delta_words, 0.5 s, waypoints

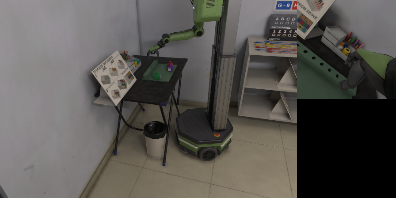R -5 821 2021, -7 100 6, -97 -9 24, 60, tips 15 9 124, 24 84 125, 6 84 125, -10 40 66. Base. Camera 1628, -3 53 85, 100 6 0

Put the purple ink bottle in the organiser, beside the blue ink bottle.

R right 148 up 1 near 77 tipnear 5 ccw 8 tipright 1 open 1t500500500i500501500m500500500r500500500 B500500500
